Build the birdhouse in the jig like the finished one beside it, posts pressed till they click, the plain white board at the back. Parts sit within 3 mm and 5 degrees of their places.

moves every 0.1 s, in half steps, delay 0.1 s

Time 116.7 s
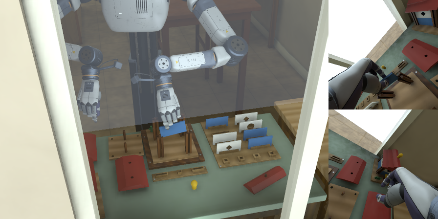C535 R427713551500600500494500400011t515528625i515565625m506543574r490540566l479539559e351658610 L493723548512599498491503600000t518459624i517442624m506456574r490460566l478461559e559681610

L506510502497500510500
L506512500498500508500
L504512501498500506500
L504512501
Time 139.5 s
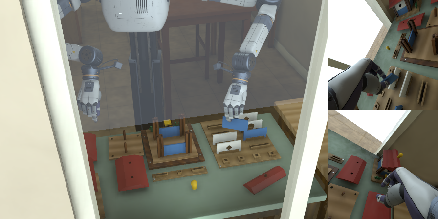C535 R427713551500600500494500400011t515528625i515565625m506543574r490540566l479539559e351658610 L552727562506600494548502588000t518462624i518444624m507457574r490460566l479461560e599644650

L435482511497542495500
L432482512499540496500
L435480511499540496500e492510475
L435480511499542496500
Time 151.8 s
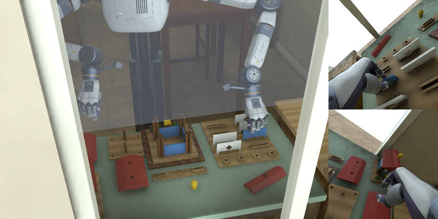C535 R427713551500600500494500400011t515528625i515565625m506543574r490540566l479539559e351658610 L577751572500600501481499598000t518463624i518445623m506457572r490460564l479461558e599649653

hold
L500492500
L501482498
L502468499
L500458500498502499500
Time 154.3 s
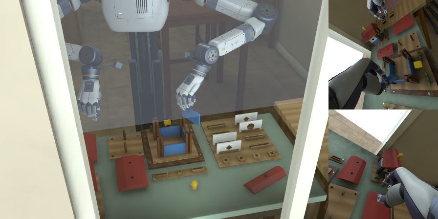C535 R427713551500600500494500400011t515528625i515565625m506543574r490540566l479539559e351658610 L510717566509599490582498557000t518463624i518445623m506457572r490460564l479461558e592658635

L413478492499538496500
L412480494499538496500
L414488495499538498500
L422498495499536498500
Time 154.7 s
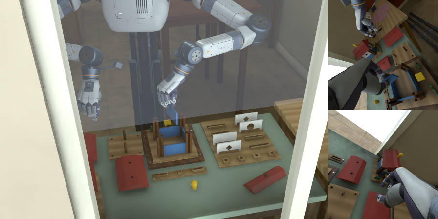C535 R427713551500600500494500400011t515528625i515565625m506543574r490540566l479539559e351658610 L493713565509599486594496533000t518463624i518445623m506457572r490460564l479461558e582664622

L437512495499532498500
L455524498499524498500
L478530498499516498500
L492526500
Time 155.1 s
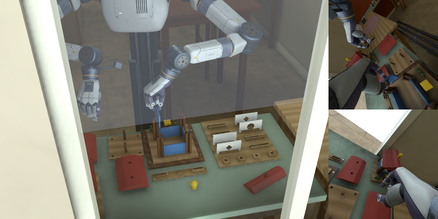C535 R426713551500600500494500400011t515528625i515565625m506543574r490540566l479539559e351658610 L481716564508598484599494514000t518463624i518445623m506457572r490460564l479461558e573668613

L500516500
L502508501500500500500
hold
hold
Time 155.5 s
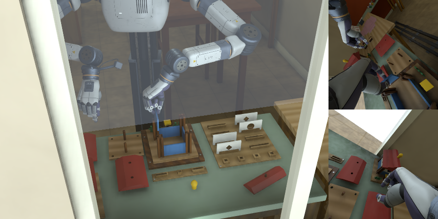C535 R427713551500600500494500400011t515528625i515565625m506543574r490540566l479539559e351658610 L481719564508598483599493511000t518463624i518445623m506457572r490460564l479461558e572670613

hold
L500500500499496496500
L498500501496492493500
L498504501
L498508499
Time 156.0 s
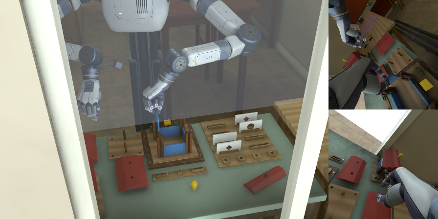C535 R427713551500600500494500400011t515528625i515565625m506543574r490540566l479539559e351658610 L481719564511598483599491514000t518463624i518445623m506457572r490460564l479461558e571670612

L500512500
L500514500
L499514502e501498498
L499512502
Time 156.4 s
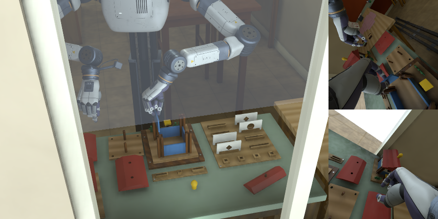C535 R427713551500600500494500400011t515528625i515565625m506543574r490540566l479539559e351658610 L481721564512598482598490515000t518463624i518445623m506457572r490460564l479461558e571671612

hold
L499504502502500501500
L500504500506500500500
L501504498510500501500
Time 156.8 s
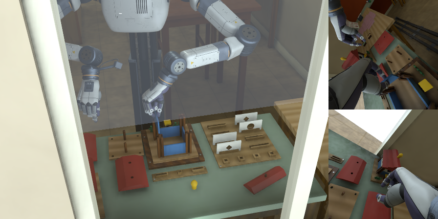C535 R427713551500600500494500400011t515528625i515565625m506543574r490540566l479539559e351658610 L481723564512598482598490515000t518463624i518445623m506457572r490460564l479461558e571671612

L502506494512500503500
L502508494512500503500
L502510494510500503500
L500510494508500500500
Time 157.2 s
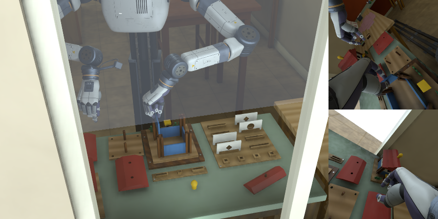C535 R427713551500600500494500400011t515528625i515565625m506543574r490540566l479539559e351658610 L481724564511599489599491514000t518463624i518445623m506457572r490460564l479461558e570671611

L501512496506500500500
L501512496
L501508498
hold
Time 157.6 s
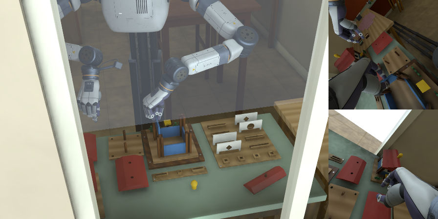C535 R427713551500600500494500400011t515528625i515565625m506543574r490540566l479539559e351658610 L481726563511599494599490514000t518463624i518445623m506457572r490460564l479461558e569671611

hold
L500520500
L500542500
L499560502
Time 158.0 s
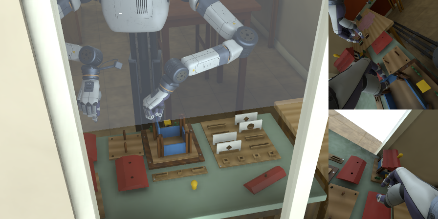C535 R427713551500600500494500400011t515528625i515565625m506543574r490540566l479539559e351658610 L481728563511599494599490514000t518463624i518445623m506457572r490460564l479461558e568672611

L500562500
L500560500
L500552500
L500544500
